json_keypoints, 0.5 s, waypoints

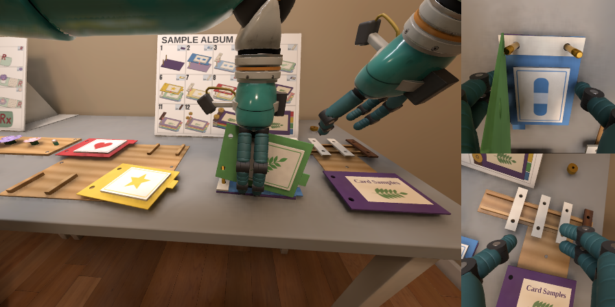R 464 -226 93, 59 -7 -80, 17 -96 21, 50, tips 0 -34 146, 12 33 147, -12 33 147. L 425 -53 22, -1 -1 -100, 98 -18 -1, 81, tips 0 52 145, 12 -45 147, -12 -46 147. Base. Head -3 30. Camera 198 -5 188, 87 -4 -50, -5 -100 0
{"right": {"points": [393.7, -217.8, 189.3, 458.7, -192.7, 85.5, 470.2, -259.9, 99.9], "thumb": [0.0, -34.0, 145.9], "index": [11.5, 32.6, 146.7], "middle": [-11.5, 33.0, 147.0]}, "left": {"points": [426.1, -52.0, 142.3, 474.9, -61.9, 22.0, 375.6, -43.4, 22.6], "thumb": [0.0, 52.2, 145.3], "index": [11.5, -45.2, 146.5], "middle": [-11.5, -46.4, 146.9]}, "base": [0.0, 0.0, 0.000], "head": [-0.052, 0.522]}

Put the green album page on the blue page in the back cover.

{"right": {"points": [393.6, -217.8, 189.4, 458.6, -192.7, 85.6, 470.1, -259.9, 100.0], "thumb": [0.0, -34.1, 145.9], "index": [11.5, 33.1, 146.6], "middle": [-11.5, 33.3, 146.9]}, "left": {"points": [426.7, -52.4, 145.7, 485.8, -64.3, 25.3, 365.7, -41.9, 26.2], "thumb": [0.0, 60.8, 145.4], "index": [11.5, -58.9, 146.4], "middle": [-11.5, -59.0, 146.8]}, "base": [0.0, 0.1, 0.000]}
